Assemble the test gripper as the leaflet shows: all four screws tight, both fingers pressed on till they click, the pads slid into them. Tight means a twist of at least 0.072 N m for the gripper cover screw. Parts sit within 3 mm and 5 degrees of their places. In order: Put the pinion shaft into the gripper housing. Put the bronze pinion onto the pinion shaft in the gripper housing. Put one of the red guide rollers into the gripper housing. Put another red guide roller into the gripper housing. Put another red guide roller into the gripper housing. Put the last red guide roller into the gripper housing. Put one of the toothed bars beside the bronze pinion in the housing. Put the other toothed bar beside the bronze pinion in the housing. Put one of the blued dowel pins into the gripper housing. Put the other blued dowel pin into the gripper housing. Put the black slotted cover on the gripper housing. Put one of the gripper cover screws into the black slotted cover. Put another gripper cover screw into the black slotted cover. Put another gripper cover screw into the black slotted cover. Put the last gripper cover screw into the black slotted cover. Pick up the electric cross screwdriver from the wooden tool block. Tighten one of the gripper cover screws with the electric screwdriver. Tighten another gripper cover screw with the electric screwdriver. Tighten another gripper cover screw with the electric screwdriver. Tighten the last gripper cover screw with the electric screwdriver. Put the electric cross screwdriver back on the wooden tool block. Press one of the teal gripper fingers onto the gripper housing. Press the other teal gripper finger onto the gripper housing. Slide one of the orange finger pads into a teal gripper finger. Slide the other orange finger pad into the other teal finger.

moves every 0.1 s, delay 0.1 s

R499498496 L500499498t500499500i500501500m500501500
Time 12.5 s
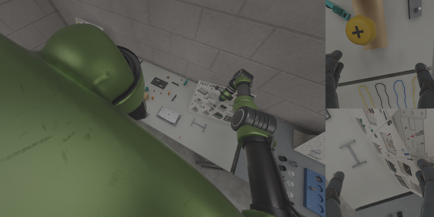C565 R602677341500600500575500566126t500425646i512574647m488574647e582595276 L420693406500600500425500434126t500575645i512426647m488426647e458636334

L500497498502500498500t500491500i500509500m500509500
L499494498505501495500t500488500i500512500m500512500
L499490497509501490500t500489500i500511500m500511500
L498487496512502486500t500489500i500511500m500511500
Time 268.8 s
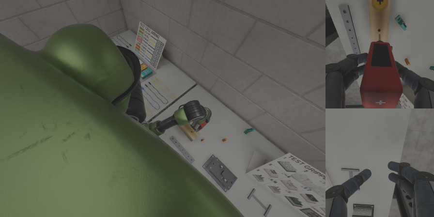C565 R655677138500600500437500422030t500476646i512523646m488523646e578646174 L557660294515597482584497555036t500527644i512474646m488474646e464654279

hold
L498499501
hold
L498500501500499500500
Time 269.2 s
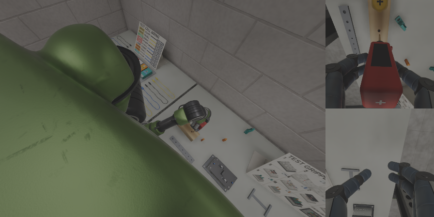C565 R655677138500600500437500422030t500476646i512523646m488523646e578646174 L557660295515597483584497555036t500527644i512474646m488474646e463654279

L497502502500497501500
L496504503500496501500
L495504503501495501500
L496505502501496501500
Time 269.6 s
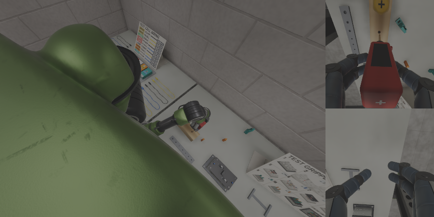C565 R655677138500600500437500422030t500476646i512523646m488523646e577646174 L556662295515598483582498558036t500527644i512474646m488474646e463654279

L497507501
L498508501
L498509501
L498513501
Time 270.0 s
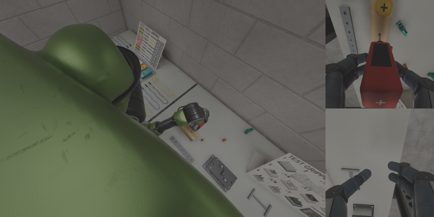C565 R655677138500600500437500422030t500476646i512523646m488523646e578646174 L556665296514598485580498560036t500527644i512474646m488474646e461654278

L498521500
L498527500
L498530500
L498526500
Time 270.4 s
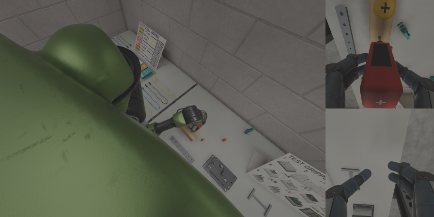C565 R655677138500600500437500422030t500476646i512523646m488523646e578646174 L556674296514598484580498560036t500527644i512474646m488474645e456653277

L498520500
L499511500
L499505500
hold
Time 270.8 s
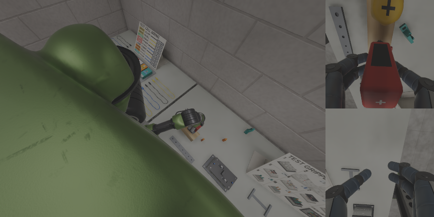C565 R655677138500600500437500422030t500476646i512523646m488523646e578646174 L556679296514598484580498560036t500527644i512474646m488474645e454653277

hold
Lt500482495i500516495m500514496
Lt500494499i500506499m500505499
Lt500501500i500499500m500499500
Lt500502500i500498500m500498500
Lt500503500i500497500m500497500
Lt500504500i500496500m500496500
Lt500508500i500492500m500492500
Lm500493501
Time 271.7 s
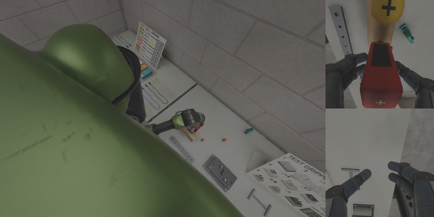C565 R655677138500600500437500422030t500476646i512523646m488523646e578646174 L556680296514598485580498560045t500532645i512470646m488470646e454653277

Lt500505501m500494501
Li500498501
Li500499501
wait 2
R494491508t500497500i500503500m500503500 L499488500
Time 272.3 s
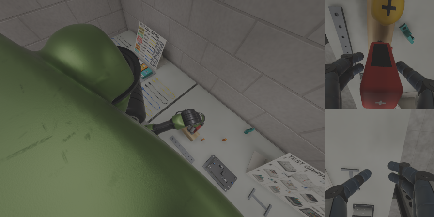C565 R655677138500600500437500422030t500476646i512523646m488523646e578646174 L556680296514598485580498560058t500538646i512463647m488463647e454653277

R488483518 L499476500
R480479534 L499465500
R475481547 L498461501t500496500i500504500m500504500
R472485557500499501500 L498460502t500488500i500512500m500512500
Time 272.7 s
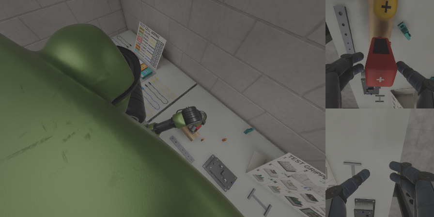C565 R650671148501600500437500422035t500473646i512526646m488526646e573649180 L556669296514598485580498560057t500537646i512464647m488464647e458653278

R473488561 L497461505500498500500t500488500i500512500m500512500
R475492562 L495466516501494501500t500497499i500502499m500502499
R478494563 L491472530502489502500t500489497i500509498m500509498
R480495564 L487477544502485504500t500497499i500503499m500502499
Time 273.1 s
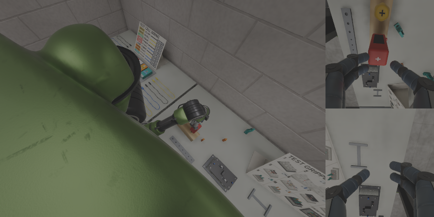C565 R641668170500600499437499422035t500473646i512526646m488526646e562653190 L555657301515598487576497565038t500527645i512473646m488473646e466654279

R483495565500499500500 L484480553503482504500t500488497i500510498m500510498
R486496565 L484482558503480505500t500501501i500501501m500501501
R489497566 L483484560504480505500t500496500i500503500m500503500
R492498566501499501500 L483486560503480505500t500504502i500498501m500498501
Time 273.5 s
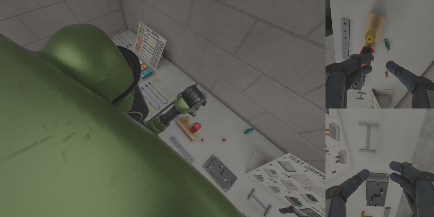C565 R637667190500600498438498421036t500473646i512526646m488526646e555654195 L550651318512599492562499579025t500521644i512479646m488479646e474655281

R495498567 L483487561503480506500
R498499566 L484488561503479506500
R502500566 L484489561503479506500m500499501
R506501566 L483491560502480506500
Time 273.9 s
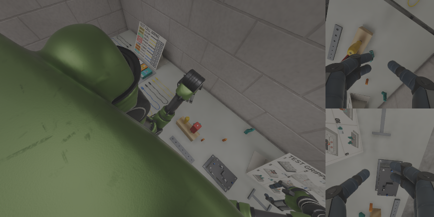C565 R636667214498600498439498421036t500473646i512526646m488526646e551654198 L545647340507600497540500591028t500523645i512478646m488478646e484654289

R509502566500499500500 L483494558502481505500
R512503565 L486501548502484505500
R515503564 L490506535502488504500
R518504563 L495506519501493502500
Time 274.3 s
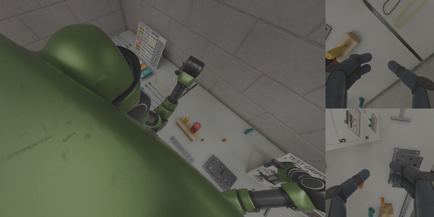C565 R640668240498600498439497421036t500473646i512526646m488526646e559654202 L539646360501600499518500598029t500524645i512478646m488477647e492651299

R521506562 L497503507
R525507561501499500500
R528509559
R530511558
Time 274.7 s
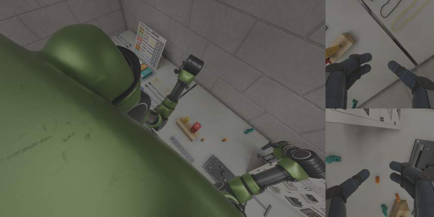C565 R649671262498600498440497420036t500473646i512526646m488526646e571650211 L538647362501600500515500599029t500524645i512478646m488477647e492651300

R532513556
R534516554
R536519551500500500500
R537524547
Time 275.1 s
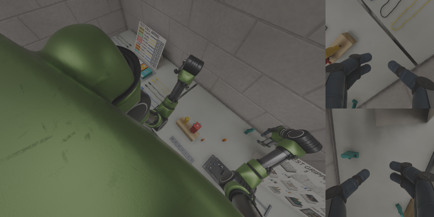C565 R660676282497600497440496420036t500473646i512526646m488526646e583643222 L538647362500600500515500599029t500524645i512478646m488477647e492651300

R537529544
R535538537501499499500
R530544530
R521545519
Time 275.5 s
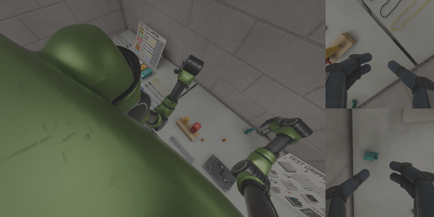C565 R673689297496600497441495419036t500473646i512526646m488526646e594633233 L538647362500600500515500599029t500524645i512478646m488477647e492651299

R512539510
R505525502
hold
hold
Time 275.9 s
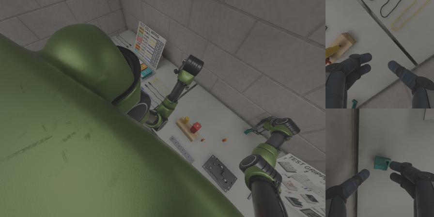C565 R676700300497600497441496419036t500473646i512526646m488526646e598628236 L538647362500600500515500599029t500524645i512478646m488477647e491651299

R500500498
hold
hold
hold
hold
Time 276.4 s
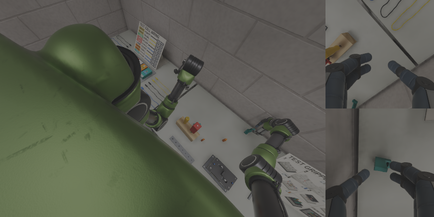C565 R676700300497600498441497419036t500473646i512526646m488526646e598628236 L538647362500600500515500599029t500524645i512478646m488477647e492651299

hold
R499499498 L499500498
hold
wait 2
R499504499
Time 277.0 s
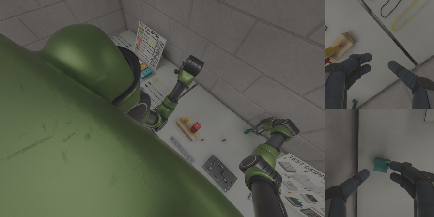C565 R676700299497600498441497419036t500473646i512526646m488526646e598628236 L538647361500600500515500599029t500524645i512478646m488477647e491651299

R499510499
R499515499
R499516499
R499515499500501500500
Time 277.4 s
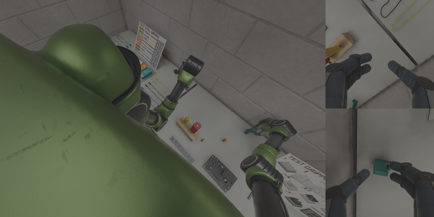C565 R676705299497600498441496419036t500473646i512526646m488526646e599627236 L538647361500600500515500599029t500524645i512478646m488477647e491651299

R499514499
R499509499
R499504499
hold
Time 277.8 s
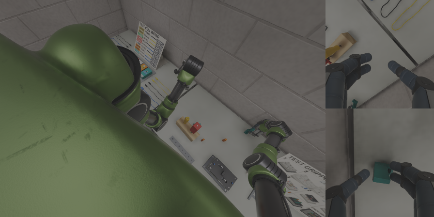C565 R676709299497600498440496420036t500473646i512526646m488526646e601625237 L538647361500600500515500599029t500524645i512478646m488477647e491651299

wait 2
Rt500506500i500495500m500495500
hold
Rt500506500
Rt500506500i500495500m500495500
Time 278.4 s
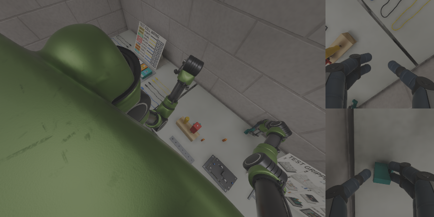C565 R676709299497600498440496420027t500478646i512522646m488522647e601625238 L538647361500600500515500599029t500524645i512478646m488477647e491651299

Rt500506500i500495500m500495500
Rt500501500m500498500
Ri500495500m500500499
Ri500495500m500500499
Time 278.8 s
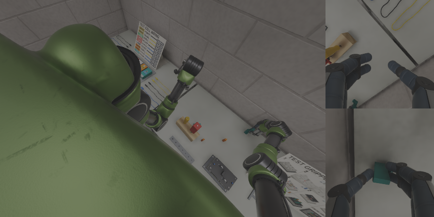C565 R676709299497600498440496420021t500481646i512518646m488521647e601625238 L538647361500600500515500599029t500524645i512478646m488477647e491651299

Ri500495500
Ri500495500
Ri500495500
Ri500495500
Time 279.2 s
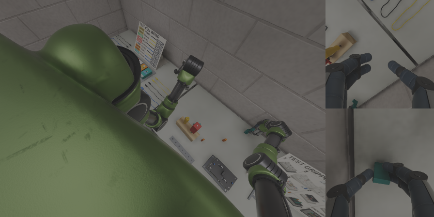C565 R676709299497600498440496420019t500480646i512512647m488521646e601625237 L538647361500600500515500599029t500524645i512478646m488477647e491651299

Ri500495500m500500501
Ri500495500
Rt500504498i500498499m500498499
Rt500510497i500496498m500493498
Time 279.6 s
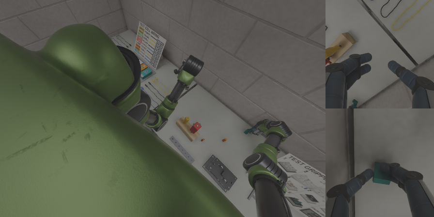C565 R676709299497600498440496420017t500480646i512506647m488522647e601625237 L538647361500600500515500599029t500524645i512478646m488477647e491651299

Rt500514495i500493496m500490497
Rt500513495i500493496m500489496
Ri500494497m500486495
Rt500510496m500485495
